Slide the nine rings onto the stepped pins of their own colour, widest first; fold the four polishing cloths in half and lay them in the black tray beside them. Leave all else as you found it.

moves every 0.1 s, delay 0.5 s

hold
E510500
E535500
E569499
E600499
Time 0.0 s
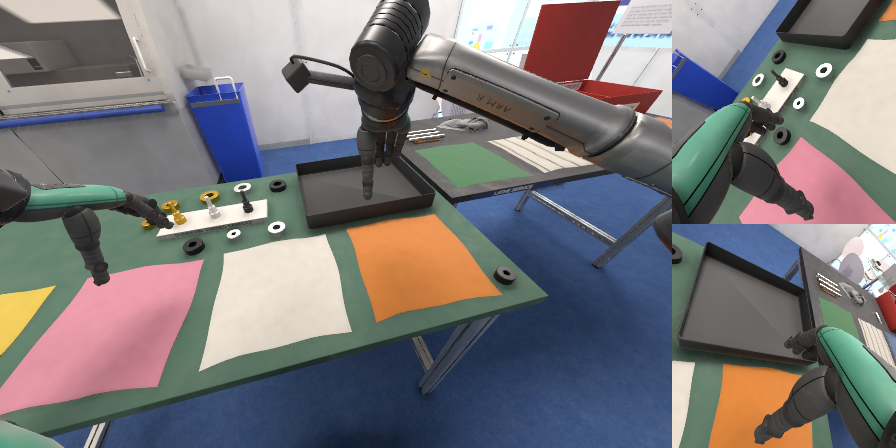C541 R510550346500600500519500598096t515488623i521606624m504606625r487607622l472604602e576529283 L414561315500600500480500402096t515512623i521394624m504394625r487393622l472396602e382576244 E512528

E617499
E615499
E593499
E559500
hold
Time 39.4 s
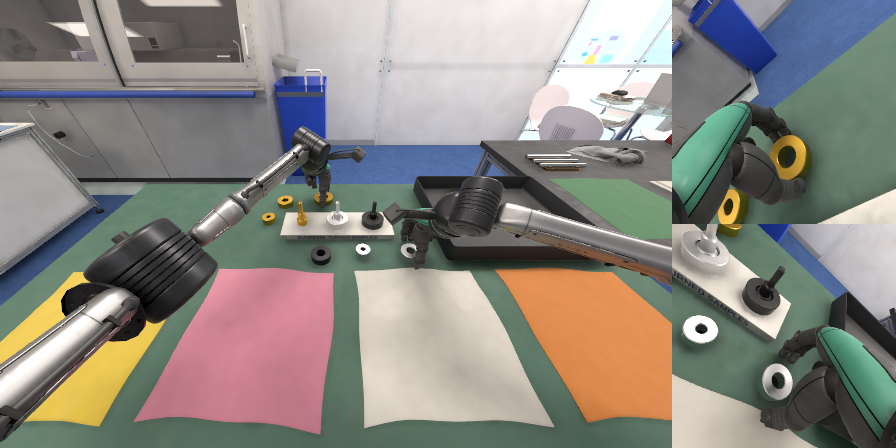C541 R539592340500600500499500600067t515506624i523587626m506588626r490540566l478539560e611545269 L487594393499600500500500400051t515487625i524421626m506421626r490460566l478461560e444553296 E500528

Lt502478496i499513498m500513497r500500497l501499497
hold
Lr500500497
Li499512499r500500497l500500498
hold
L501494500r500499497l500500498
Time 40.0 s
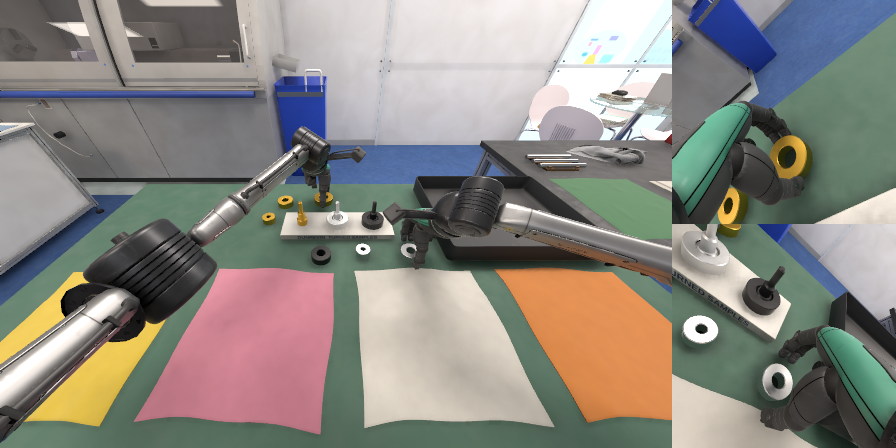C541 R539592340500600500499500600067t515506624i523587626m506588626r490540566l478539560e611545269 L487594393500600500500500400049t515485624i524422625m506422625r490460563l479461557e444553296 E500528

L501489500
L500481500
L499474499r499499499l500499499
L499467498
L497465495
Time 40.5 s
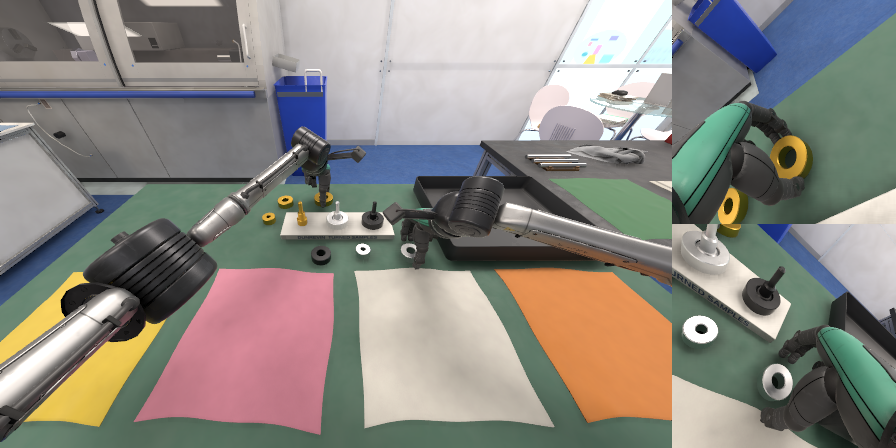C541 R539592340500600500499500600067t515506624i523587626m506588626r490540566l478539560e611545269 L487593393500600500500500400048t515486624i524423626m506423625r491460558l479460553e444553296 E500528

L494467490r500498499l500499499
L490470485
L485477479
L482485474e467510495
L480492471e465512492
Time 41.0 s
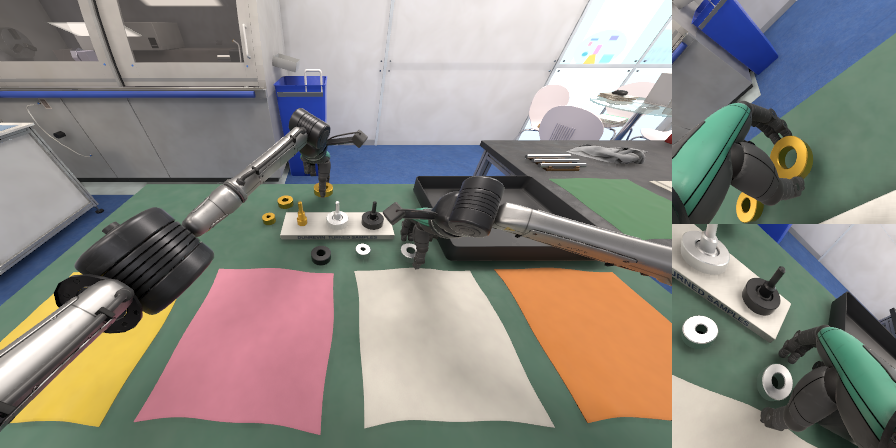C541 R539592340500600500499500600067t515506624i523587626m506588626r490540566l478539560e611545269 L487582393500600500500500400048t515486624i524423626m506423625r490459557l479459552e443548297 E500528

L480497471
L483498474
L487500479
L491500485
L494500490
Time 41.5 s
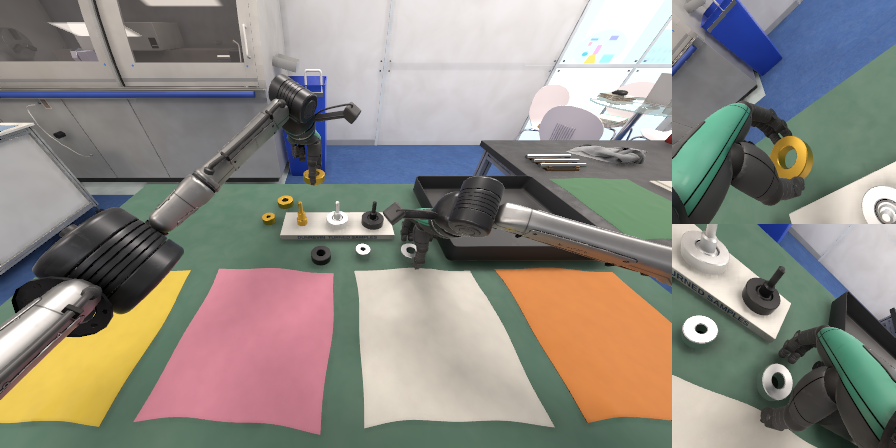C541 R539592340500600499499501600067t515506624i523587626m506588626r490540566l478539560e611545269 L479569381500600501500501400048t515486624i524423626m506423625r490457556l478458551e428552295 E500528

L497499495
hold
hold
L501498498
L501498495
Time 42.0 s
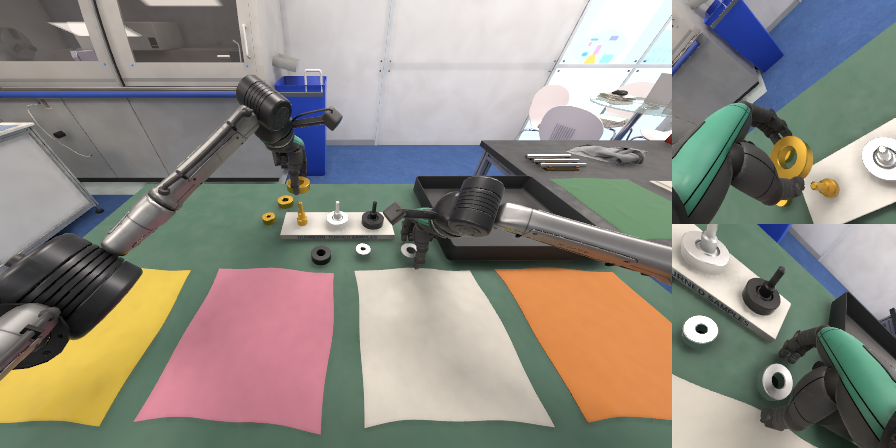C541 R539592340500600500499500600067t515506624i523587626m506588626r490540566l478539560e611545269 L472570372500600500500500400048t515486624i524423626m506423625r490457556l478458551e418556291 E500528

L502499491
L503499489
L505500487
L505503486
L503508490500499499500
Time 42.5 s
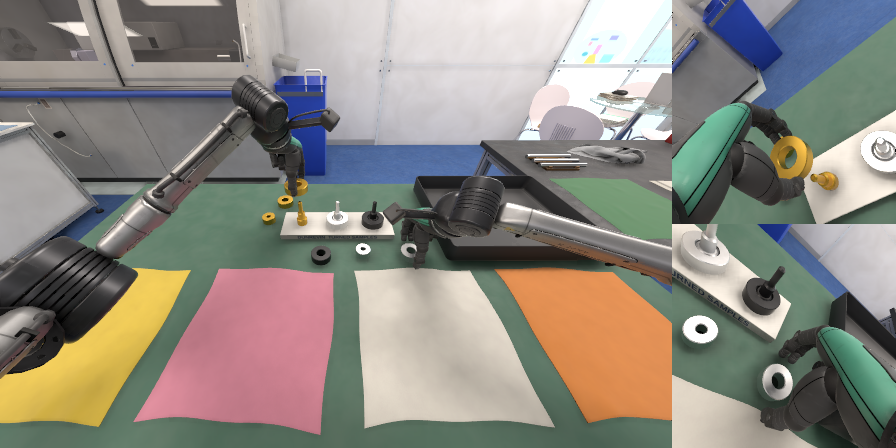C541 R539592340500600500499500600067t515506624i523587626m506588626r490540566l478539560e611545269 L472569370500600500500500400048t515486624i524423626m506423625r490457556l478458551e418557290 E500528

L501513496
L500515499500500500500
L500516500
L500516500
L500515499
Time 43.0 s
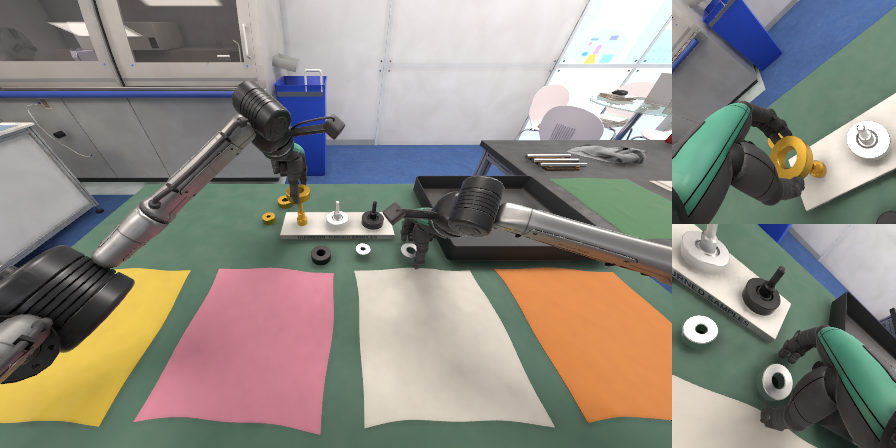C541 R539592340500600500499500600067t515506624i523587626m506588626r490540566l478539560e611545269 L474572364500600500501500400048t515486624i524423626m506423625r490457556l478458551e416560289 E500528

L500513499
L500510500
L500507500
L501504499
hold
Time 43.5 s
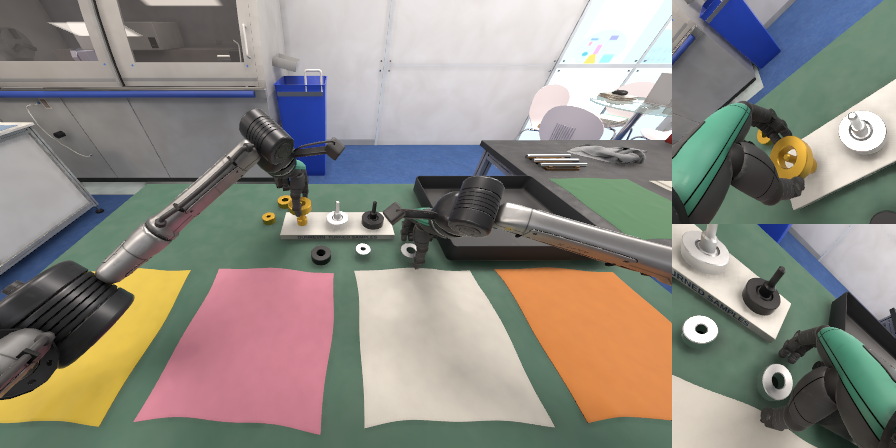C541 R539592340500600500499500600067t515506624i523587626m506588626r490540566l478539560e611545269 L474581364500600500501500400048t515486624i524423626m506423625r490457556l478458551e415564286 E500528

hold
L500498500
hold
hold
L500500499
